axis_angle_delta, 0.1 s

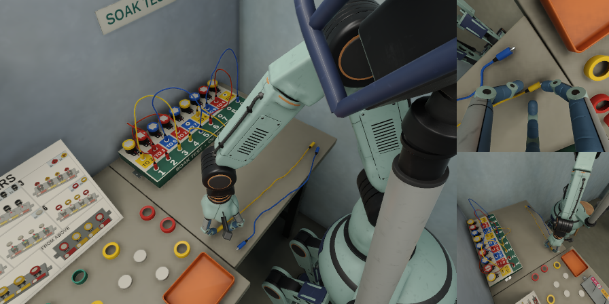R 275 219 27, 1 2 -100, 93 37 2, 35, tips 0 -26 147, 21 12 147, -23 13 146. Base. Camera -1 489 781, 43 -49 -76, -77 -64 -3

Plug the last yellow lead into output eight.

position: 0.0 0.0 -0.3; rotation: 0.93 -0.27 0.24 0.1; gripper: 3.6; thumb: 0.0 0.0 0.0; index: 0.0 0.0 0.0; middle: 0.0 0.0 0.0
base: 0.0 0.0 0.0
